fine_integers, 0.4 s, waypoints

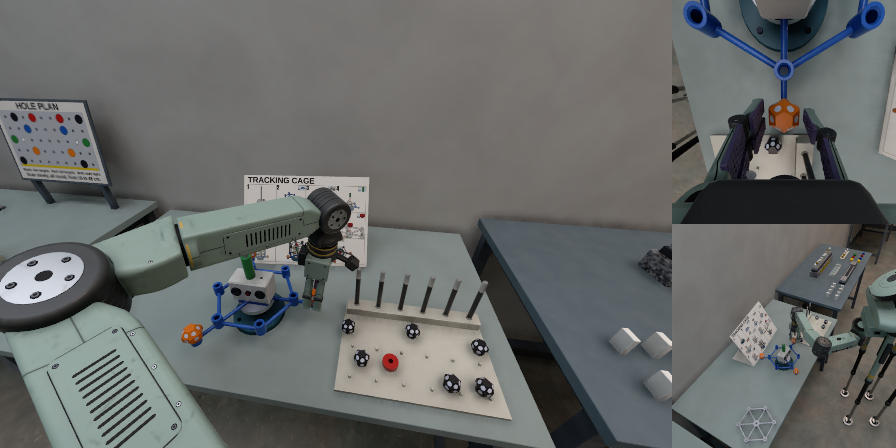R 660 -75 98, 6 13 -99, 92 -40 0, 50. Base. Camera 242 -22 581, 81 -21 -55, -25 -97 0
66028,-7480,9766,-25550,-16763,-1895,5009,0,0,0

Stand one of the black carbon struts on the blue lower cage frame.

65842,-9217,13825,-25467,-17071,-1586,2607,0,-3,0
